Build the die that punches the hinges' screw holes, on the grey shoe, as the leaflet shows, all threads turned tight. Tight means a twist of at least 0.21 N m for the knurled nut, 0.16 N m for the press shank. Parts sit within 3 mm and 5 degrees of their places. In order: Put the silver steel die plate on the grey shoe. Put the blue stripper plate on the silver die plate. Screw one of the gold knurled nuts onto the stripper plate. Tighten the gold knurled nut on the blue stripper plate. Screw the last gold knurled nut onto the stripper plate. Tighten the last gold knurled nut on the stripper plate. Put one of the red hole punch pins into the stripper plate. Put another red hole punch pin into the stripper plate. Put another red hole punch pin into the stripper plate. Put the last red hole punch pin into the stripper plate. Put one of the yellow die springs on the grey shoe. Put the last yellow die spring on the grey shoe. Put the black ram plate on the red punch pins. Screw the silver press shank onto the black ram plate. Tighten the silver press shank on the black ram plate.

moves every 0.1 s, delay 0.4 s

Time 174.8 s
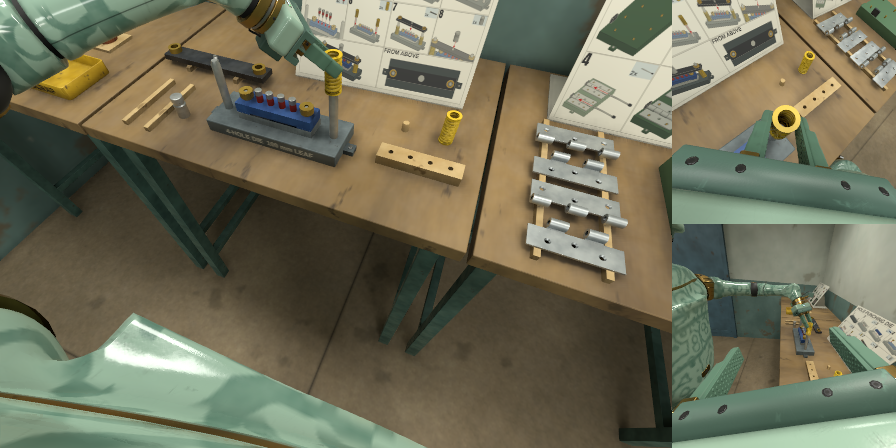C557 R594526295409509540536469588110e620574231 L501577379568570522531500405030e406545323

hold
L499507500
L499515500
L500521499
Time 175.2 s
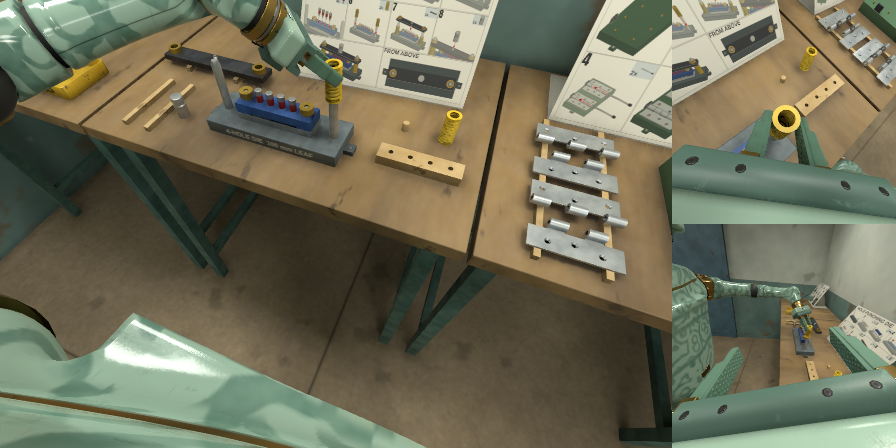C557 R594526295409509540536469588110e620574231 L501580379568570522531500405030e406547323

L500523499
L500525499
L499525499
L499522500
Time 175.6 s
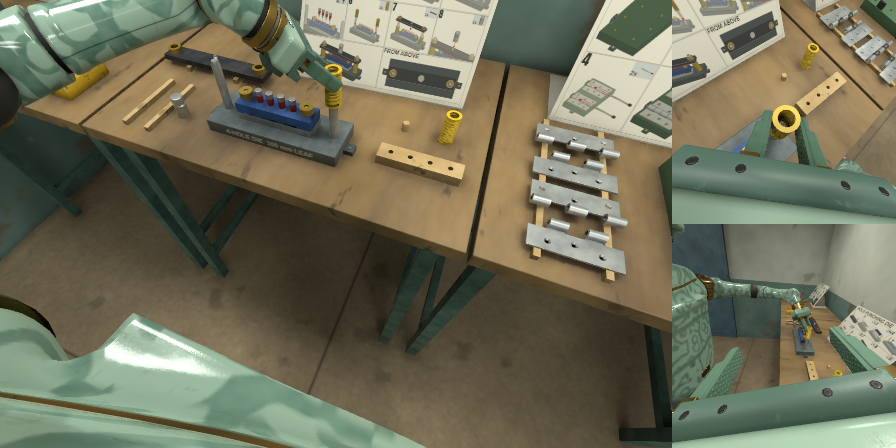C557 R594526295409509540536469588110e620574231 L501585379568570522531500405030e406549322

L500519500
L500515499
L499510499
L499504499
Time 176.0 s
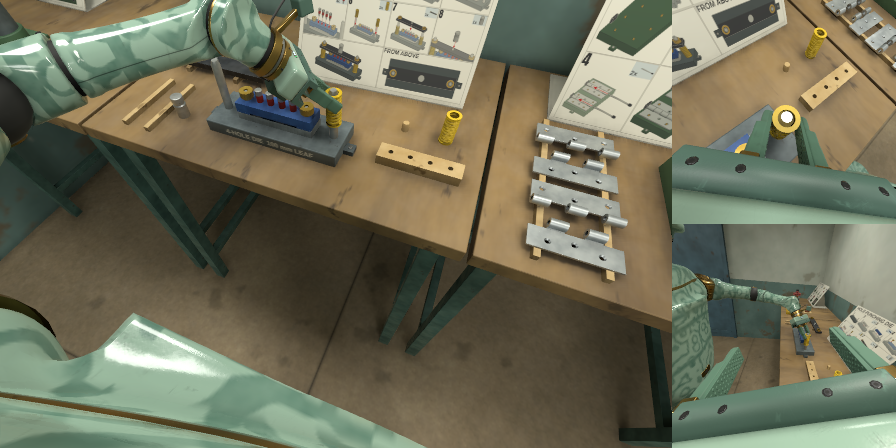C557 R594526295409509540536469588110e620574231 L500595379567571522531500405030e407553322

hold
hold
L500500500500500500513
hold
